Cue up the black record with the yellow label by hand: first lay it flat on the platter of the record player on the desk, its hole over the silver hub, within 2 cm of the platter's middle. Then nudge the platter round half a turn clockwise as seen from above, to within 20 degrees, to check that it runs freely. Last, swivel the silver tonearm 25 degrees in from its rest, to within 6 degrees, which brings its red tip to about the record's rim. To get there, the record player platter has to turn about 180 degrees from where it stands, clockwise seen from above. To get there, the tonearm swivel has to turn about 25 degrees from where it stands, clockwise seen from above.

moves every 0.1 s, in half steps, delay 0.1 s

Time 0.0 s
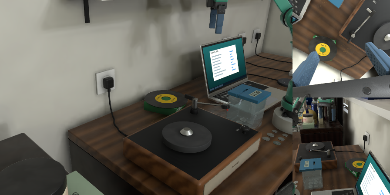C524 R555545474500600500500500400076

hold
R497512503500496500500
R492530509500488500500
R489554518500480500500
R484574524500472500500
R481588530500466500500
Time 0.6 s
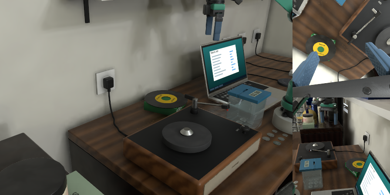C524 R553553476500600500510500401076

R479592531500464500500
R478596532500462500500
R478594532500462500500
R479590531500462500500
R479584531500464500500
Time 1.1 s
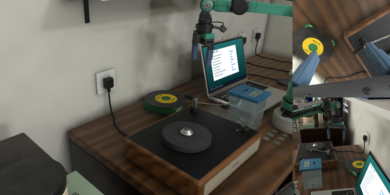C524 R548577484500600500541500409076

R478578532500462500500
R478570532500462500500
R478560532500462500500
R479552531501464502500
R478546532501464502500
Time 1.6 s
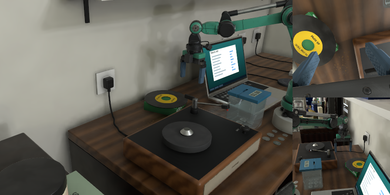C524 R543595492500600499569499427076

R479540531502464499500
R478536532502462499500
R478534532500462500500
R479532531500464500500
R479530528500466500500
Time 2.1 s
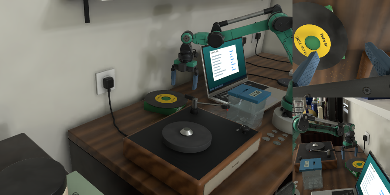C524 R537605500500600500589500454076

R485524523500474500500
R489518518500480500500
R492510509500488500500
hold
hold
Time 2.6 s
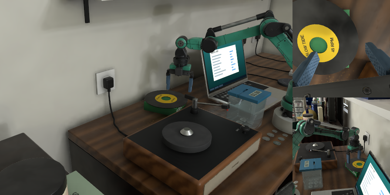C524 R534610505501600500596499471076

R500502500
R503514500
R503528500
R504538499
R504542499
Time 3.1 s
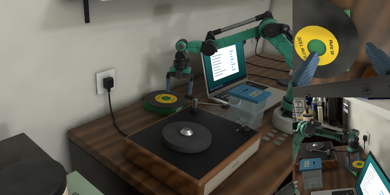C524 R534614505500600500596500471076

R502538499
R500528500
R500518500
R500510500
R500506500
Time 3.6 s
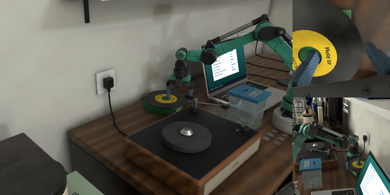C524 R535621505500600500596500471076

hold
R500502500500500500497
hold
hold
hold
R500502500500500500497
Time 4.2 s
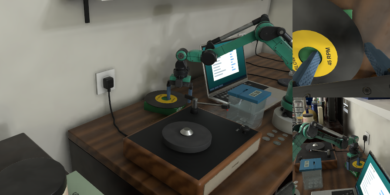C524 R535621505500600500596500471073

hold
R500502500500500500497
hold
hold
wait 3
R502482496
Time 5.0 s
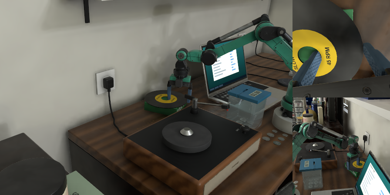C524 R535621505499600500596501471069

R502458490499498498500
R503430479499494498500
R506414466500490500500
R506404455500488500500
R507408449500486500500
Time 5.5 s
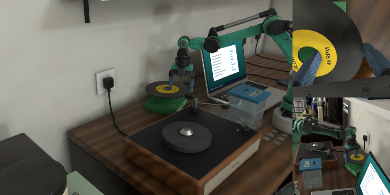C524 R536604499500600500597500476069

R507418434500482503500
R509436418498476504500
R512460403498472504500
R513480395497470505500
R513494392498470507500
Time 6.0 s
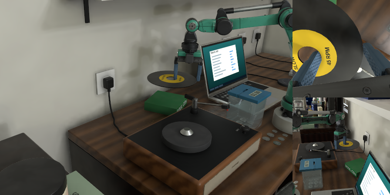C524 R538590480498600499600502495069

R512500393498470507500
R513502392498470507500
R513502392498470507500
R513504392498470507500
R513510397498472507500
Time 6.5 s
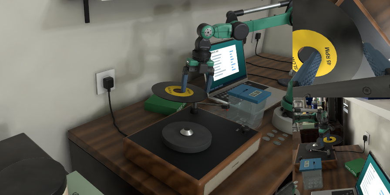C524 R541590452492600496597509521069

R512522409498474507500
R509534421500478506500
R507544437500482506500
R506548448501484504500
R504544462500488503500
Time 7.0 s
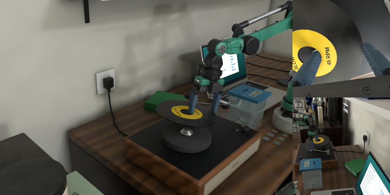C524 R543598432488599494591514540069

R504534473498492501500
R503520485
hold
hold
hold
R500506500
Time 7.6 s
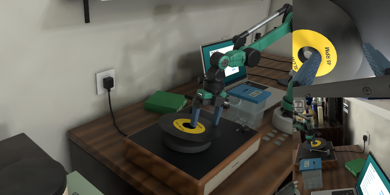C524 R544604427487599493588515545069

R502514499
R500514497
R500510497500500500505
R500504500
hold
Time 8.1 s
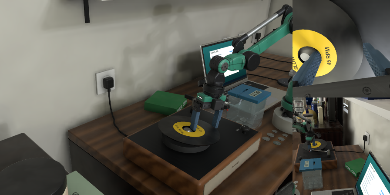C524 R544606426487599493588515544069

hold
hold
hold
R499498498
R499488498
R500478500
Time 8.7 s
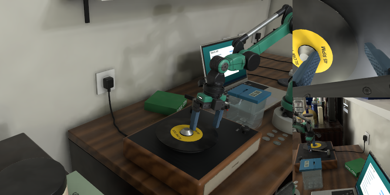C524 R544606427487599493588514545074

R500476500
R500480500
R500488500
hold
hold
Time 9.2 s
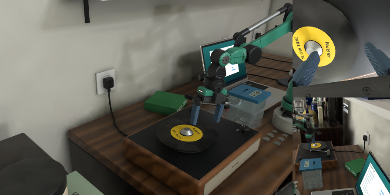C524 R544602426487599493588515545074

hold
R488500502500494506460
R476498502498490513460
R461498504494484518460
R454498505494478521500
R449498504495476525500
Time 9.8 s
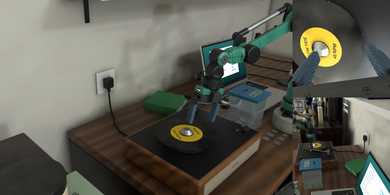C524 R540601427480598490584522550074

R446498504495476528460
R444496505496476529465
R450498506496478527500
R461506504498484520500
R476516502499490514500
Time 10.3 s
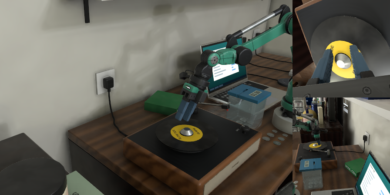C524 R526601428462590481564541565017

R487524500499494508500
R496526501
R504516502
R511506504
R519504507
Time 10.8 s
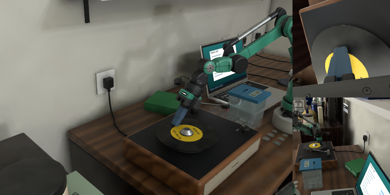C524 R523605429456587478558546568000

R526504506
R534502500
R537502495
R539504488
R537504482
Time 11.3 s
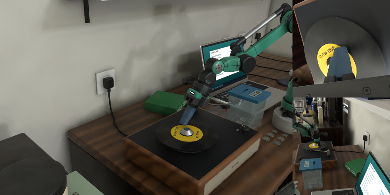C524 R530605429456587478558546567000

R532504473
R525504468
R517504462
R510504460
R502502459
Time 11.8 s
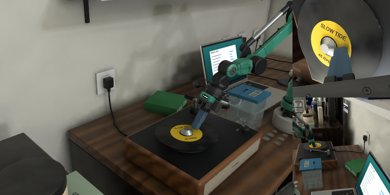C524 R537605423457587478558546568000

R495502460
R486504462
R481504466
R481504474
R482502481
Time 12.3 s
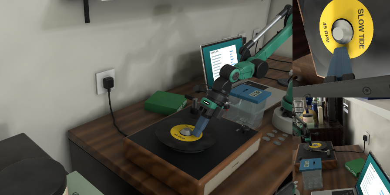C524 R535605414457587478558546567000

R487502488
R491502492
hold
hold
hold
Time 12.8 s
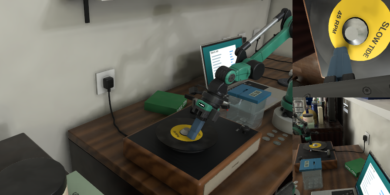C524 R532605411457587478558546567000

R501482502
R506462508502500496500
R522452532507500489500
R541452557512502480524
R555458577514502473500
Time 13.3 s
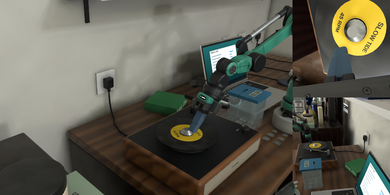C524 R534599413459589480559543568000

R558464584514502470500
R562476589515502469500
R562488589517502467500
R562496589517502467500
R560502586515502469500
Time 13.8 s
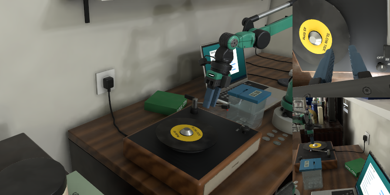C524 R548592434483598492568518571024

R545520562512502477500
R524540535507502486500
R509546513
R502540506
R500522500
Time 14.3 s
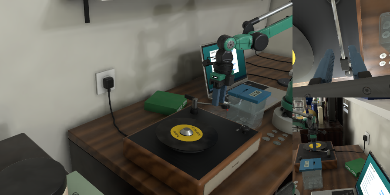C524 R558598447500600500571500571024

hold
hold
R500500500
hold
R493500495500506500500
R485500489500514500500
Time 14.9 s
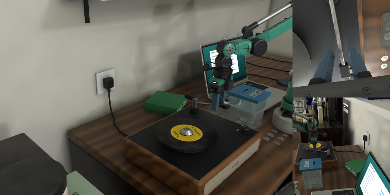C524 R558600447500600500571500570024

R480500483500520500500
R476500481500524500500
R474500482500530500500
R476500487500534500500
R478500490500534500500
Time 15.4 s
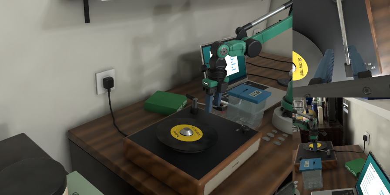C524 R552600443500600500584500554024

R479500491500530500500
R485500495500522500500
R489500496500516500500
hold
hold
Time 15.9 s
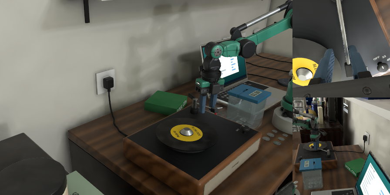C524 R548600442500600500594500535024

hold
R503482500500500500540
R508462504500500500540
R519440507500500500540
R530430511500500500540
R537426513500500500529
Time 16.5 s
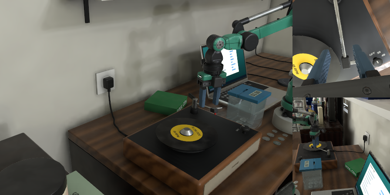C524 R550594442500600500594500535048

R539434514
R532448512
R521464509
R511482504
hold
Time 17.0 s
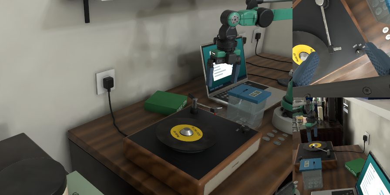C524 R558578445500600500594500535076

hold
hold
hold
hold
hold
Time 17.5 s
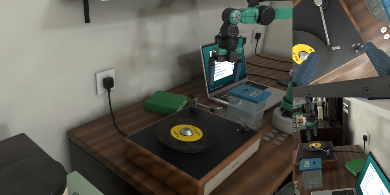C524 R559578445500600500594500535076

hold
hold
hold
hold
hold
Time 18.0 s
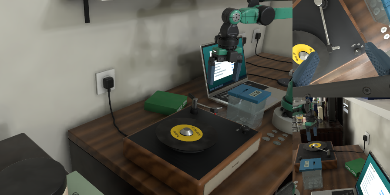C524 R559578445500600500594500535076

done
